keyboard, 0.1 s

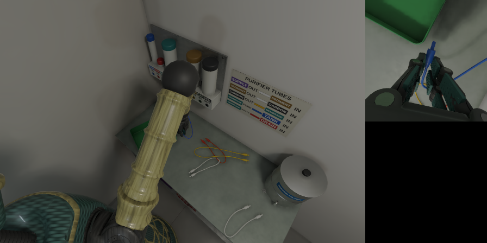R -82 1046 633, -8 100 0, 75 6 66, 13. Base. Camera 1174, -6 82 57, 100 7 0

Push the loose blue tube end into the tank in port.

> a12 r12 w6 e4 x13
